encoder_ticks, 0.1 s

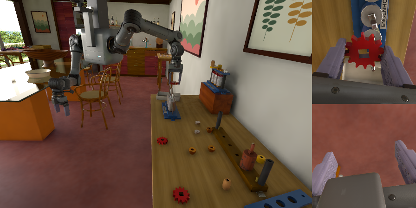R joints 21 -10 -40 84 21 -108 20, 461 42 783, 0 0 -100, 0 -100 0, 94. L joints 126 40 77 107 70 22 -46, 34 691 1007, 0 0 -100, 30 -95 0, 55. Torso joints 376. Base. Camera 1047 1069 1303, -82 -42 -40, -47 88 4
2287,1937,1597,3006,2283,824,2281,94,3486,2502,2929,3262,2843,2298,1521,55,376,0,0,2048

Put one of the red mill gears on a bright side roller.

2287,1936,1597,3006,2283,825,2281,94,3454,2504,2955,3321,2831,2261,1452,43,376,0,0,2048
